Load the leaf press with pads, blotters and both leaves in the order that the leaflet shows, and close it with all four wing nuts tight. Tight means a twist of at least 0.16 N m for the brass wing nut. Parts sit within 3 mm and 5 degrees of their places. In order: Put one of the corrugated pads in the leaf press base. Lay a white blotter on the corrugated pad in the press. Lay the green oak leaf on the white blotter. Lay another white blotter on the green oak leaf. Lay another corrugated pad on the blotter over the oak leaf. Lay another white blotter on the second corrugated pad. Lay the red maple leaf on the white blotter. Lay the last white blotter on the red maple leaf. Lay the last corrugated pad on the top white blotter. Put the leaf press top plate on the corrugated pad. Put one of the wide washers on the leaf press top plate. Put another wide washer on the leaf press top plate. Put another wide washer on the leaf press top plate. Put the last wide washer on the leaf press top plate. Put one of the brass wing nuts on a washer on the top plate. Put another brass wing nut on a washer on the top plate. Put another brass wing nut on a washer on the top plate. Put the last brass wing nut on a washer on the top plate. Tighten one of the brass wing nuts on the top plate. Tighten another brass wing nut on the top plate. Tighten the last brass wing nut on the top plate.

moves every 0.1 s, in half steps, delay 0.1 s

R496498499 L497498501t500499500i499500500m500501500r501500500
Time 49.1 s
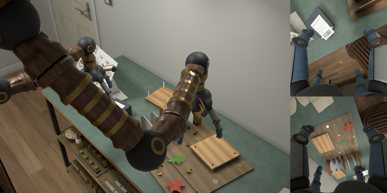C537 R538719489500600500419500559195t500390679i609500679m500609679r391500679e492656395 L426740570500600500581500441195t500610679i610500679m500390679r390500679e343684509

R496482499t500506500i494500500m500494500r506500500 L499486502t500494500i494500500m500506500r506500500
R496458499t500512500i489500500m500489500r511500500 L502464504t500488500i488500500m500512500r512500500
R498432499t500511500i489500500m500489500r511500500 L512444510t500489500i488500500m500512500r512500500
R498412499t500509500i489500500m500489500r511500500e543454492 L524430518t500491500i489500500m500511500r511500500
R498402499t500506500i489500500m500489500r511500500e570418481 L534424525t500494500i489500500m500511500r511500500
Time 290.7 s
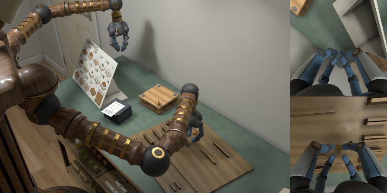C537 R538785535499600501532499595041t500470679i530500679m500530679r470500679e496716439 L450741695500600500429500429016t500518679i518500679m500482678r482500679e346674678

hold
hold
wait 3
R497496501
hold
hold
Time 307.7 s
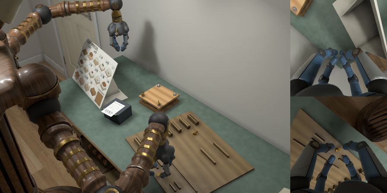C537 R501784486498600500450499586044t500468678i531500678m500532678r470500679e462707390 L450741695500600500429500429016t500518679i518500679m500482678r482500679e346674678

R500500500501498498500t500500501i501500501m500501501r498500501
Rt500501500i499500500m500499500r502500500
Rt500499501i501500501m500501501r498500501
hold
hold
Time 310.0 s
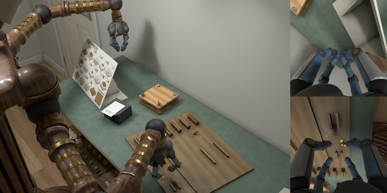C537 R505784492507598519407500536070t500455679i545500679m500544679r455500679e455707385 L450740695500600500429500429016t500518679i518500679m500482678r482500679e346674678

R497498501
hold
hold
R498518499
R498536499
R497534501
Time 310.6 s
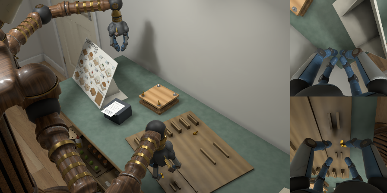C537 R505787492507598519407500536070t500455679i545500679m500544679r455500679e454708385 L450740695500600500429500429016t500518679i518500679m500482678r482500679e346674678

R499522502
R501508509
R502500513
R503496516
R503494516
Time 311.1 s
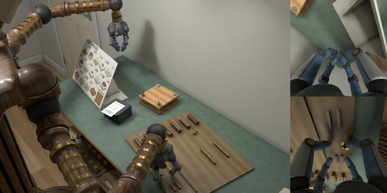C537 R506791494507598519407500536070t500455679i545500679m500544679r455500679e455711386 L450740695500600500429500429016t500518679i518500679m500482678r482500679e346674678

R503492516
R503488516
R505486517
R504486514
R502486511
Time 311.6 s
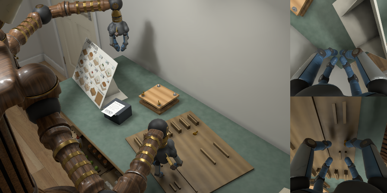C537 R507789498507598519407500536070t500455679i545500679m500544679r455500679e460711389 L450740695500600500429500429016t500518679i518500679m500482678r482500679e346674678

R499480508
R499474504
R497470501
R498480499
hold
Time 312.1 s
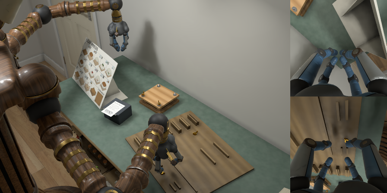C537 R508783500507598519407500536070t500455679i545500679m500544679r455500679e462709390 L450740695500600500429500429016t500518679i518500679m500482678r482500679e346674678

hold
hold
R496498494497504501500t500506500i495500500m500494500r505500500
R491496488492510504500t500512500i489500500m500489500r511500500e516484508
R489496483489516507500t500513500i488500500m500488500r512500500
R488496481486518510500t500506500i490500500m500494500r511500500
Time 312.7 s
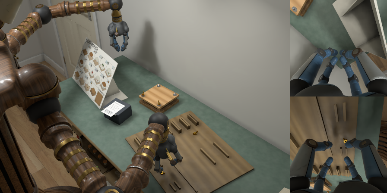C537 R507783498506598517408499539059t500461679i541500679m500540679r459500679e463707390 L450741695500600500429500429016t500518679i518500679m500482678r482500679e346674678

R488500479484520509500t500504500m500494500r505500500
R490502480483520507500t500503499i498500499m500497499r502500499
R493506485485516505500t500506498i496500498m500494498r504500498
R494506492490510505500t500501500i499500500m500499500r501500500
R495504496495506502500
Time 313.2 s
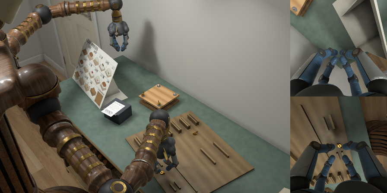C537 R505784493501600503416499555040t500471678i530500678m500530678r469500678e468703393 L450741695500600500429500429016t500518679i518500679m500482678r482500679e346674678

Rt500498501
hold
Rt500499500
hold
hold
R497518501
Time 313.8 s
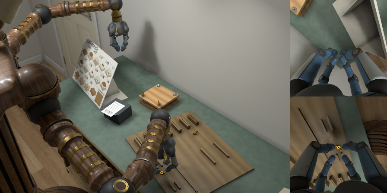C537 R505784492500600500418500557041t500470679i530500679m500530679r470500679e469703394 L450740695500600500429500429016t500518679i518500679m500482678r482500679e346674678

R497536501
R496534501
R497522501
R498516499
R498510499
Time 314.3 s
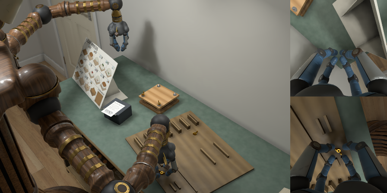C537 R505792492500600500418500557041t500470679i530500679m500530679r470500679e468707395 L450740695500600500429500429016t500518679i518500679m500482678r482500679e346674678

hold
hold
Rt500503500i498500500m500497500r502500500
Rt500505500i495500500m500495500r508500500
R497500501t500505500m500495500r505500500
Rt500505500i495500500m500494500r505500500
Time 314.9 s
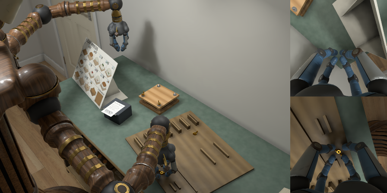C537 R505793492500600500418500557034t500473679i528500679m500527679r473500679e468708395 L450741695500600500429500429016t500518679i518500679m500482678r482500679e346674678

Rt500505500i495500500m500494500r505500500
Rt500501500i498500500m500498500r502500500
Rt500504498i496500498m500494497r504500498
Rt500504497m500493496
Rt500506497i495500498m500492496r505500498
hold
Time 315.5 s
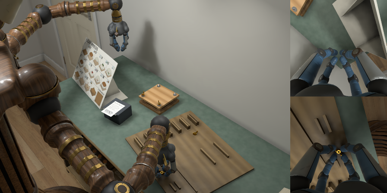C537 R505793492500600500418500557030t500475679i521500677m500525679r480500677e468708395 L450741695500600500429500429016t500518679i518500679m500482678r482500679e346674678

hold
hold
R498496499
R498492499
R498486499
R498476499
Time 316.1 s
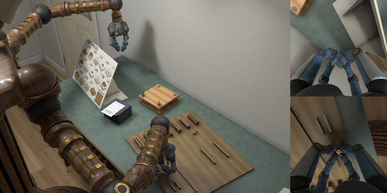C537 R505793492500600500418500557030t500475679i518500676m500525679r483500677e468708395 L450741695500600500429500429016t500518679i518500679m500482678r482500679e346674678

R498468506
R505460540
R513454579
R516458599e583486582
R518466604e581488590
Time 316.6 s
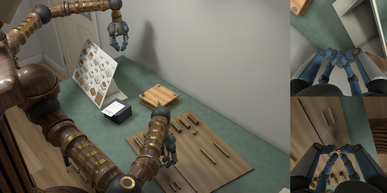C537 R506784501500600500418500557030t500475679i518500676m500525679r483500676e475705401 L450740694500600500429500429016t500518679i518500679m500482678r482500679e346674678

R517472603e573494594
R517474602e565498597
R517476603e560496600
R517480603e555498604
R518482604e548496604
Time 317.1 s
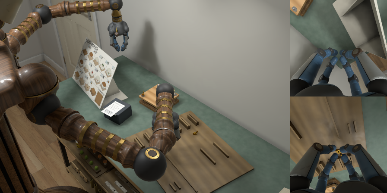C537 R512776529500600500418500557030t500475679i518500676m500525679r483500676e494702426 L450740695500600500429500429016t500518679i518500679m500482678r482500679e346674678

R518484604e542494604
R518484606
R518486606
R518486604
R517488602e518494606
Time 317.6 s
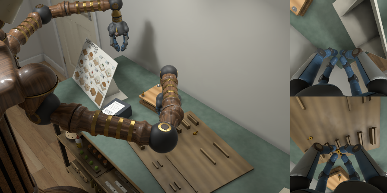C537 R517772558499600500418500557030t500475679i518500676m500525679r483500676e505700454 L450741695500600500429500429016t500518679i518500679m500482678r482500679e346674678

R518488604e513490608
R518488604e508488611
R518490604e501490611
R520492605e494494612
R520494605e487496614
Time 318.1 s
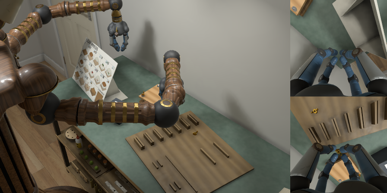C537 R522770587499600499418500557030t500475679i518500676m500525679r483500676e507697484 L450741695500600500429500429016t500518679i518500679m500482678r482500679e346674678

R519494602e482494619
R519496602e474494616
R520496600e466496620
R520500594e459494615
R516502580
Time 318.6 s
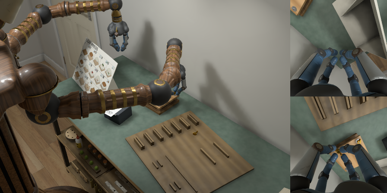C537 R527769616499600499418499557030t500475679i518500676m500525679r483500676e502695515 L450741695500600500429500429016t500518679i518500679m500482678r482500679e346674678

R510508544
R505514510
R504514495
R502508494
hold
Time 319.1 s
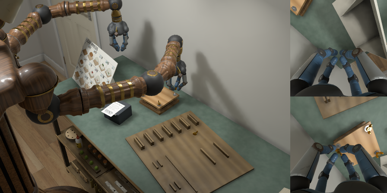C537 R530772628500600500418500557030t500475679i518500676m500525679r483500676e496696528 L449741695500600500429500429016t500518679i518500679m500482678r482500679e346674678

hold
hold
hold
hold
hold
hold
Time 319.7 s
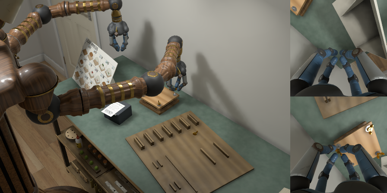C537 R530772628500600500418500557030t500475679i518500676m500525679r483500676e496696528 L449741695500600500429500429016t500518679i518500679m500482678r482500679e346674678

hold
hold
R500498494
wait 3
R499504497
R498510499
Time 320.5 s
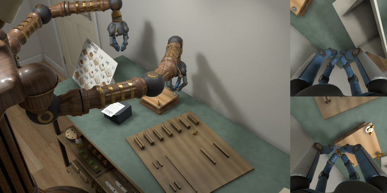C537 R530772627500600500418500557030t500475679i518500676m500525679r483500676e496696527 L450741695500600500429500429016t500518679i518500679m500482678r482500679e346674678

R498514499
R498514499
R499512497
R499508497
R501504498
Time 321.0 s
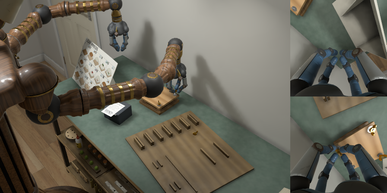C537 R530776628500600500418500557030t500475679i518500676m500525679r483500676e495698528 L450741695500600500429500429016t500518679i518500679m500482678r482500679e346674678

R499504497
R499506497
R499506497
hold
hold
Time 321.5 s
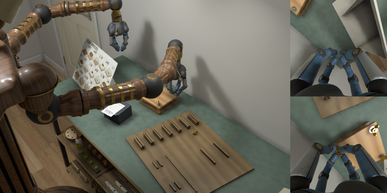C537 R530778628500600500418500557029t500476679i518500676m500525679r483500676e495699528 L449741695500600500429500429016t500518679i518500679m500482678r482500679e346674678

hold
R499502496
R499506496
R499508497
R499506497t500504499m500494498
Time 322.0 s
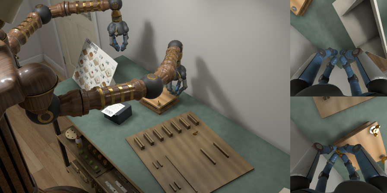C537 R530779628500600500418500557030t500476679i518500676m500525679r483500676e495700528 L449741695500600500429500429016t500518679i518500679m500482678r482500679e346674678

R499504496t500501500m500498499
Rt500499500i501500500m500500499r499500500
Rt500498500i502500500m500501500r498500500
Rt500497500i503500500m500501500r497500500
Rt500497500i503500500m500502500r497500500
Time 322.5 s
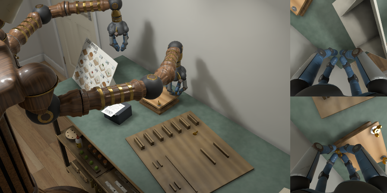C537 R530780628500600500418500557032t500475679i518500676m500527680r483500676e495700529 L449741695500600500429500429016t500518679i518500679m500482678r482500679e346674678

Rt500495500i507500501m500505500r492500501
Ri508500502m500504499r491500502
Rt500498500i507500502m500502499r492500502
Ri505500501m500500499r495500501
Ri503500501r497500501
